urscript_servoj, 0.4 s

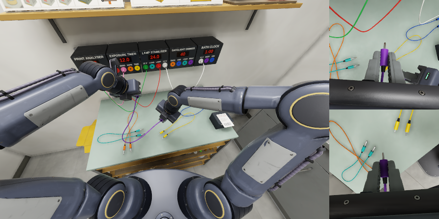R joints -17 22 20 110 -22 44 84, 397 13 241, 17 30 -94, -54 -77 -34, 12. L joints -17 -4 6 108 -20 48 28, 439 130 387, 55 -25 -80, -6 -96 26, 12. Torso joints 570. Base. Head 0 50. Camera 49 1 740, 64 0 -77, 0 -100 0
servoj([-0.2941, 0.3891, 0.3534, 1.9220, -0.3793, 0.7723, 1.4583]) # right
rq_move(227) # right
servoj([-0.2985, -0.0710, 0.1115, 1.8851, -0.3436, 0.8302, 0.4923]) # left
rq_move(227) # left
set_torso([0.570])
set_base([0.000, 0.000, 0.0000])
set_head([0.0000, 0.8711])

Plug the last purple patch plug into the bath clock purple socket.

servoj([-0.0724, 0.1867, 0.4100, 1.9308, -0.2933, 0.8125, 0.9292]) # right
rq_move(255) # right
servoj([-0.3458, 0.0004, 0.1896, 1.9260, -0.4640, 0.7603, 0.7658]) # left
rq_move(255) # left
